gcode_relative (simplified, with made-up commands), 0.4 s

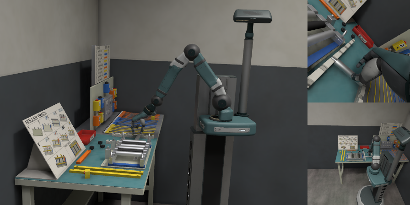R -40 -490 62, -5 1 -100, -16 -99 0, 13, tips 15 27 124, 15 66 125, 7 43 74. Base. Camera 1882 -541 628, -98 7 -19, 7 100 4

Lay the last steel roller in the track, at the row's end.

G91 G1 X0.6 Y-0.2 Z-29.6 A0.0 B0.0 C0.0 S12.5
